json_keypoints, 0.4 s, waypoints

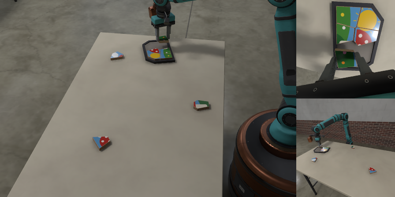R 761 -94 851, 0 1 -100, 71 70 0, 49. Camera 210 1462 1777, 30 -72 -63, -93 -37 -1
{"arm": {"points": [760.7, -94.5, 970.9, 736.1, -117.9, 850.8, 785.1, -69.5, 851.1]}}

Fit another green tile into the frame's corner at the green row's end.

{"arm": {"points": [775.8, -130.1, 952.0, 751.6, -146.6, 832.0, 799.6, -112.3, 832.1]}}
